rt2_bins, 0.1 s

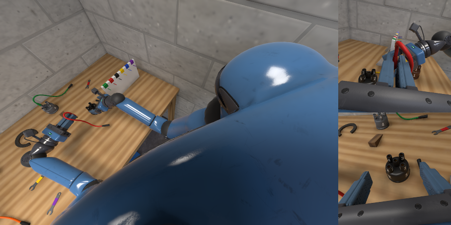R 645 114 101, 64 59 -50, 68 -73 0, 94. L 578 222 185, 47 -88 2, -88 -47 0, 11. Base. Camera 79 -39 721, 35 -27 -90, -60 -80 0

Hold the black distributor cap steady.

0 128 128 128 128 128 128 0 128 128 128 128 128 128 255 128 128 128
